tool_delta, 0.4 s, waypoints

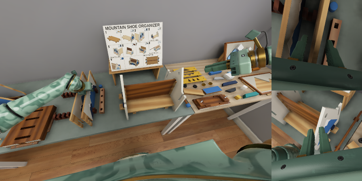R 338 267 343, -63 65 42, 56 0 83, 12. L -334 499 397, -9 89 46, 98 0 20, 40. Base. Camera 628, 0 78 62, 100 0 0

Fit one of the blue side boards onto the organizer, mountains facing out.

R500500500 L501500500500500500460 B500500500
